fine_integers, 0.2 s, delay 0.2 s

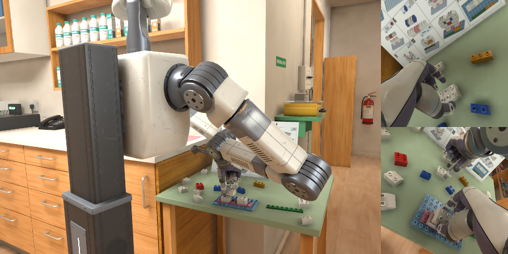R 388 -64 58, 1 -1 -100, 97 24 0, 13, tips 14 28 124, 15 68 125, 6 45 62, -10 43 56, -22 41 51. L 556 11 41, 0 0 -100, -93 -36 0, 29, tips 15 -16 124, 15 -77 125, 7 -44 74, -10 -40 66, -21 -39 59. Base. Camera -473 -663 447, 74 66 -14, 67 -74 -3
38771,-6396,5772,19376,24634,-14,1292,1444,2818,12376,1539,6760,12519,636,4461,6242,-989,4312,5588,-2173,4140,5101,55613,1143,4056,25912,-17695,-21,2901,1508,-1621,12375,1457,-7680,12502,666,-4363,7362,-986,-4026,6577,-2107,-3876,5922,0,0,0

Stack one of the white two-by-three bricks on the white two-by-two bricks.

38590,-6244,5237,19403,24456,-16,0,2007,6869,10356,2330,2454,10219,636,4463,6233,-1000,4339,5569,-2113,4066,5167,55573,1168,2108,25906,-17700,-19,2872,1515,-1632,12377,1499,-7731,12500,667,-4336,7323,-994,-4027,6561,-2085,-3889,5889,-6,4,2
